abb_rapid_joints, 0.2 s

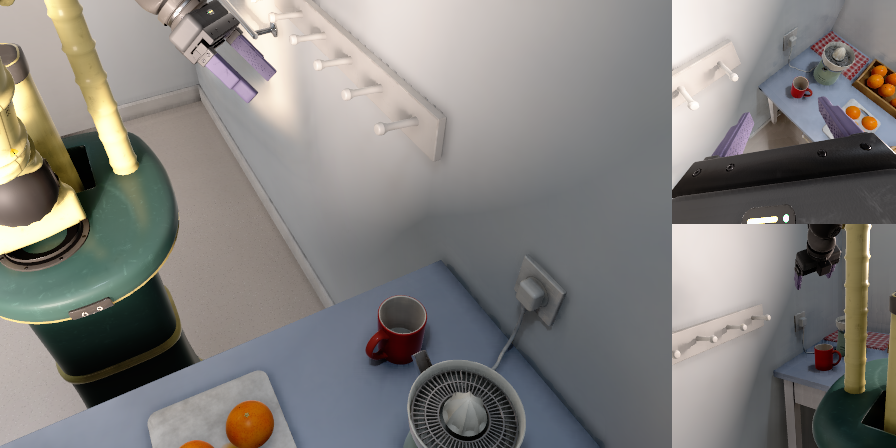R joints -9 31 119 131 104 -83 95, 130 366 423, 55 49 -68, 79 -57 23, 91. Torso joints 808. Camera 813 167 831, -64 30 -71, 45 89 -3
MoveAbsJ [-9.0,31.3,118.6,130.8,104.0,-83.4,95.3], vmax, fine, tool0;
g_MoveTo 91.0;
Set_torso [807.8];

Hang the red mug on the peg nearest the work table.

MoveAbsJ [-10.3,33.7,110.0,131.0,100.0,-78.9,96.2], vmax, fine, tool0;
g_MoveTo 79.0;
